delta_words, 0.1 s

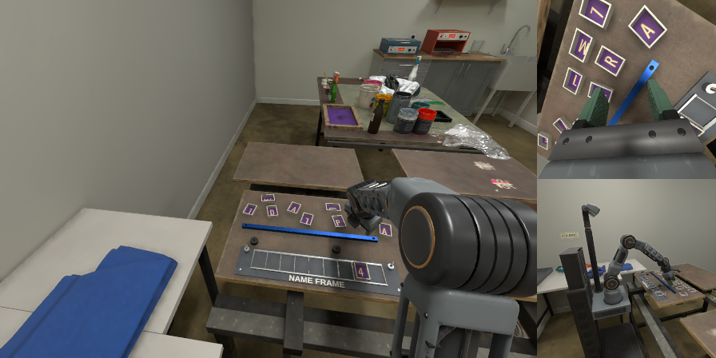R 299 551 494, 29 89 34, 56 13 -82, 61. Base. Head 9 37. Camera 628, 0 61 79, 100 0 0

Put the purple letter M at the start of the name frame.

R right 5 away 22 tipaway 4 ccw 9 tipright 1 B500500500 E499500
